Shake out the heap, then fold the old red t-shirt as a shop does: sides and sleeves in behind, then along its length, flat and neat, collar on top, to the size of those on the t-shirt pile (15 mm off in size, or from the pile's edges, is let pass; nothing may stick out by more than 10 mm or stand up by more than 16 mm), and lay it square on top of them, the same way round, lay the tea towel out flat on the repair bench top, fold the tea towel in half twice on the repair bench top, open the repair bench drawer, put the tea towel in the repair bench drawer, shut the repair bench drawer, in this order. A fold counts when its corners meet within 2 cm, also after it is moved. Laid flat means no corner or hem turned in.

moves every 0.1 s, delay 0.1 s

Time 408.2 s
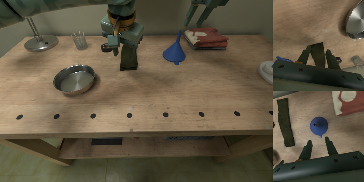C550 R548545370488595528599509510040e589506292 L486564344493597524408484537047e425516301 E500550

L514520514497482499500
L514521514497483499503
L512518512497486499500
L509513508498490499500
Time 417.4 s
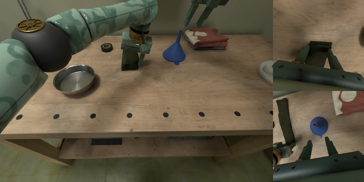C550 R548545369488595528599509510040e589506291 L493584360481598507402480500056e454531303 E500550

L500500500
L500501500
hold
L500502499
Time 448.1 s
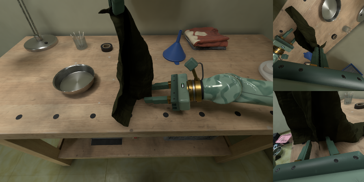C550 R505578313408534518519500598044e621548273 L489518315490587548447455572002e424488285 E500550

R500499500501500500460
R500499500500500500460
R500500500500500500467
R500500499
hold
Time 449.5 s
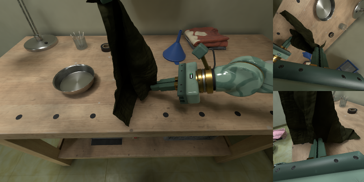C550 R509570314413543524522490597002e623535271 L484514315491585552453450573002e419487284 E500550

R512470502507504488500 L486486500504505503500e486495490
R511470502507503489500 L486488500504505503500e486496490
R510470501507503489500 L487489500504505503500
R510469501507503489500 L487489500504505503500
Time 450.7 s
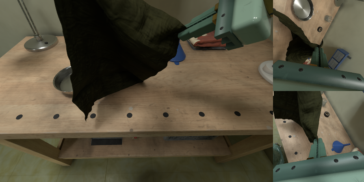C550 R522528316450567555521447582002e618503263 L468501316495572569478432570002e404488277 E500550

R504467502507504489500e488486505 L493494500504504502500
R504468501507504489500e487487506 L494493500504505503500
R504468501508503489500e484486506 L495493500504505503500
R503467501508504489500e484485505 L496492501504505503500
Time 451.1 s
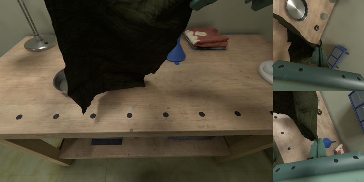C550 R524514317464568564515436576002e613496264 L465498316498568573485427567002e401490276 E500550

R502467501508504488500e481483505 L497490501504505503500
R501467502508504487500e479482504 L497489501504506503500
R500467502508504487500e478482503 L497488500505506503500e495501497
R499468501508504488500e478483502 L498488500505505503500e495499495
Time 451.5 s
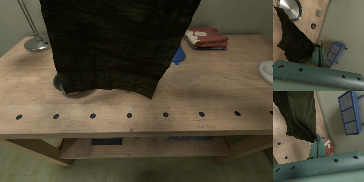C550 R525502317478565573508427568002e605489266 L464495317501564577493424564002e399492277 E500550

R499473500507503491500e482486501 L499489500504504502500
R499482500505503493500e487491502 L500491500502503501500
R500490500 L500496500501502501500
L500499500
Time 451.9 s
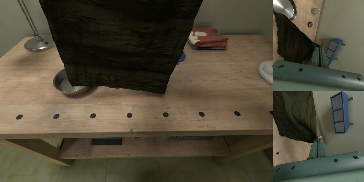C550 R524490318492560580500420560002e597483267 L464490317504560580500420560002e398492276 E500550

hold
hold
hold
hold
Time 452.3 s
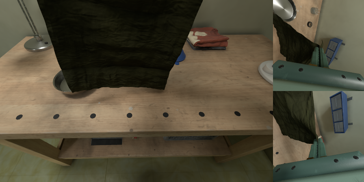C550 R524490318492560580500420560002e597482267 L464490317504560580500420560002e398492276 E500550

hold
hold
hold
hold
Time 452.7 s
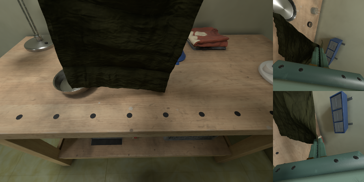C550 R524490318492560580500420560002e597482267 L464490317504560580500420560002e398492276 E500550

hold
hold
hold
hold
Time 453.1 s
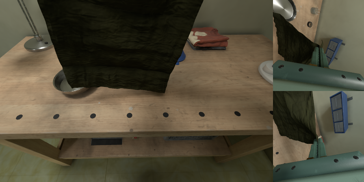C550 R524490318492560580500420560002e597482267 L464490317504560580500420560002e398492276 E500550

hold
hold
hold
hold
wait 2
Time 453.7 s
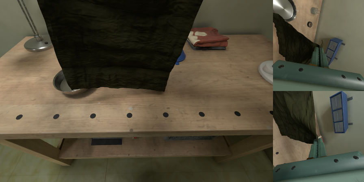C550 R524490318492560580500420560002e597482267 L464490317504560580500420560002e398492276 E500550

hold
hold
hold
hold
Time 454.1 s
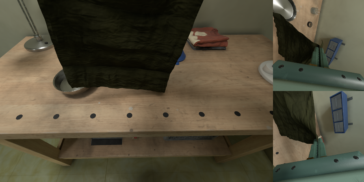C550 R524490318492560580500420560002e597482267 L464490317504560580500420560002e398492276 E500550

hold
B494500500
B481500500
B466500500
B454500500
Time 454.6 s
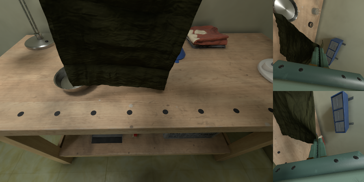C551 R524490318492560579500421561002e597482267 L464490317504560580500420560002e398492277 E500550

B446500499
B443500499
B445500500
B452500500
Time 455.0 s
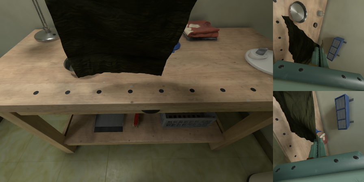C550 R524490318492560580500420560002e597482270 L464490317504560580500420560002e398492280 E500550

B463500500
B477500500
hold
hold
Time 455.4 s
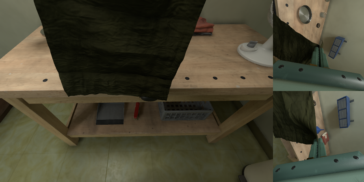C550 R524490318492560580500420560002e597483268 L464490317504560580500420560002e398492278 E500550

hold
hold
hold
hold
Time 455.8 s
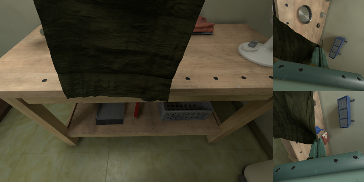C550 R524490318492560580500420560002e597482266 L464490317504560580500420560002e398492276 E500550

hold
hold
hold
hold
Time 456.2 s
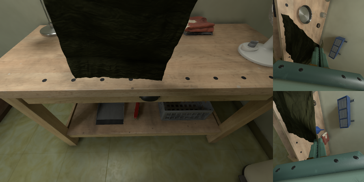C550 R524490318492560580500420560002e597482266 L464490317504560580500420560002e398492276 E500550

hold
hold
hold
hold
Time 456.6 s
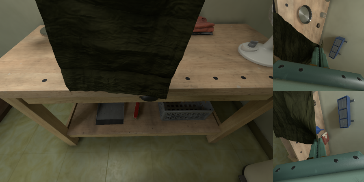C550 R524490318492560580500420560002e597482267 L464490317504560580500420560002e398492276 E500550

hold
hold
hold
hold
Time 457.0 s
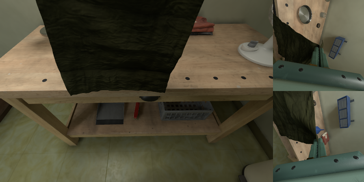C550 R524490318492560580500420560002e597482267 L464490317504560580500420560002e398492276 E500550

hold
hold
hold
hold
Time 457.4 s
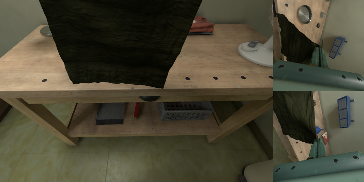C550 R524490318492560580500420560002e597482267 L464490317504560580500420560002e398492276 E500550

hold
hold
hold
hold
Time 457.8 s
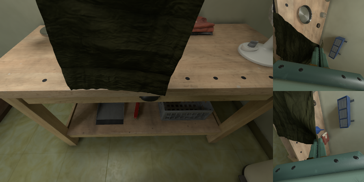C550 R524490318492560580500420560002e597482267 L464490317504560580500420560002e398492276 E500550

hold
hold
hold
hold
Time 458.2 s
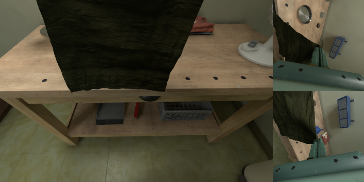C550 R524490318492560580500420560002e597482267 L464490317504560580500420560002e398492276 E500550

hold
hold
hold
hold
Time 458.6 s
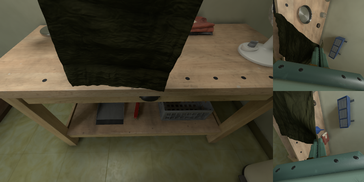C550 R524490318492560580500420560002e597482267 L464490317504560580500420560002e398492276 E500550

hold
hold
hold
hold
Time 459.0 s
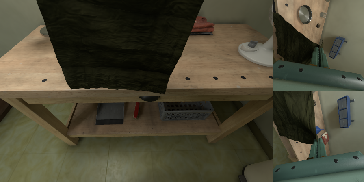C550 R524490318492560580500420560002e597482267 L464490317504560580500420560002e398492276 E500550

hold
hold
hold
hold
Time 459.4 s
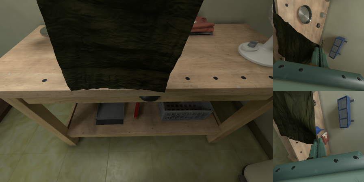C550 R524490318492560580500420560002e597482267 L464490317504560580500420560002e398492276 E500550

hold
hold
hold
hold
